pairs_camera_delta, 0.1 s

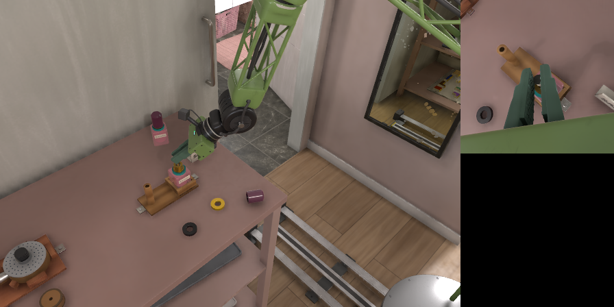R -161 16 1033, -74 52 44, -6 -69 72, 11. Base. Camera 1689, 0 -72 -69

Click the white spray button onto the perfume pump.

position x=+0 y=+4 z=+3 rotation rx=-0.1 ry=+0.0 rz=+0.0 grip=-11 | base forward=+0 left=+0 turn_left=+0.0
